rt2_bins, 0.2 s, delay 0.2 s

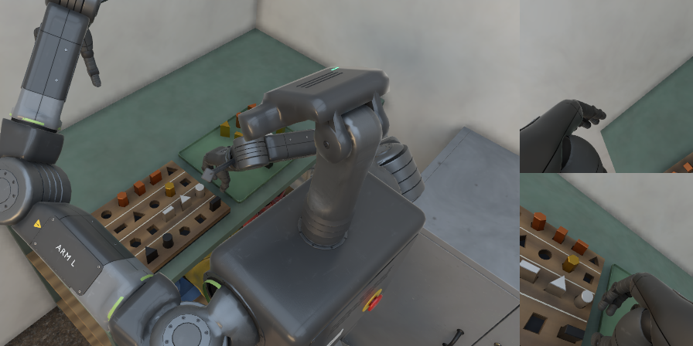R 400 -153 94, 0 0 -100, 100 -8 0, 29, tips 15 24 124, 24 69 126, 7 69 126, -10 41 63, -21 39 57. L 565 50 454, 0 0 -100, -100 0 0, 96, tips 15 12 123, 21 -106 124, 4 -106 125, -13 -107 122, -28 -104 102. Base. Camera -172 323 992, 44 -49 -75, -69 -72 7

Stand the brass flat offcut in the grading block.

0 141 108 128 127 127 101 177 128 128 128 128 128 128 128 128 128 128 128 129 128 128 128 128 128 128 128 128 128 0 128 128 128 128 128 128 128 128 128 128 128 128 128 128 128 128 128 128
